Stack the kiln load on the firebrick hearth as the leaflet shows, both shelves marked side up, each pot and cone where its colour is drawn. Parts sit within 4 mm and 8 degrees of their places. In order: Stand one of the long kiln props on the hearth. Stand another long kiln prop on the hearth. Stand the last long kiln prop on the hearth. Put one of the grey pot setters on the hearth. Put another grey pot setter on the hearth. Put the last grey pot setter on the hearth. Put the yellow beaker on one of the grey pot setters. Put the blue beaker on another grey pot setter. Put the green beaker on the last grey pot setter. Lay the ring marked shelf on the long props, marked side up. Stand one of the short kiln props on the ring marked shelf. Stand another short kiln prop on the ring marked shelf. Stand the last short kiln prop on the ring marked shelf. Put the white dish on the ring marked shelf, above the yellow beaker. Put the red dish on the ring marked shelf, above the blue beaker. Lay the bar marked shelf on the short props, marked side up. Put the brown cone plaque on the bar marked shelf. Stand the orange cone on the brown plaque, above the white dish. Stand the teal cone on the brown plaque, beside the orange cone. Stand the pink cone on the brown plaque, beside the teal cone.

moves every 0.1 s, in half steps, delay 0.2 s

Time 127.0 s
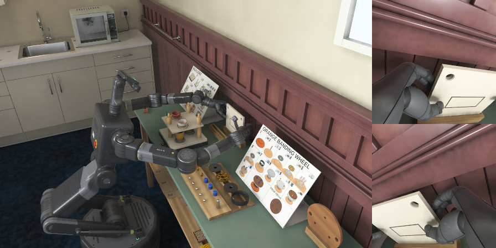C531 R574746649483542589597493522022t515529624i523566625m506566625r490540566l479539560e493735558 L557748690546557432414509450023t515473624i524434625m506435625r490460566l479461559e439738733

Rt499491502i501500501m500499502r500500501l500500501 Lt500500501i500503500m500503501r500500501l500500501
Ri500497501m500497501 Lt500508502i500501501m500496501r500500501
Ri500498501m500497501 Li500503500
Rt500497501i500496500m500495500r500500501 Li500504500m500497500
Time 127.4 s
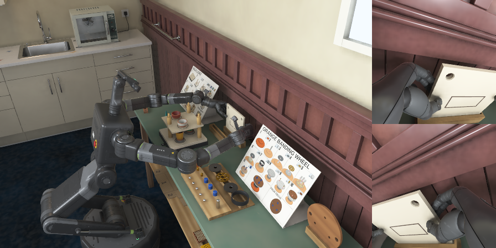C531 R574746649483542589597493522010t516537623i523562624m506562624r490540564l479539558e493735558 L558748690546557432414510450013t515467623i524438625m506439625r490460566l479461559e439738733

Ri500494500m500495500 Li500504500
Rm500499500 Li500504500
Ri500495500m500502500 Li500504500
Rt500502500i500495500m500499500 L496498500i500504500
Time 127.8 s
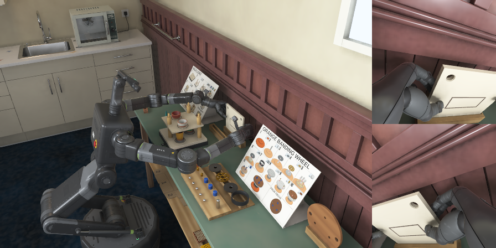C531 R574746649483542589597493522014t515528624i524558626m506557625r490540566l478539560e493735558 L558748690546557432414510450018t515472624i524442625m506436625r490460566l479461560e439738733

Rt502518495i498492497m499491497r500500498l501500499 Li500505500
Rt504533487i496486493m499483492r500500497l501500497 Lt500497500i500501500m500501500
Rt506541478i495481488m499481488 Lt501483495i498507496m499507497r500500498l500500498
Rt506539479m498483489r500500497l501500497 Lt503469488i496514493m499514494r500500497l500500497
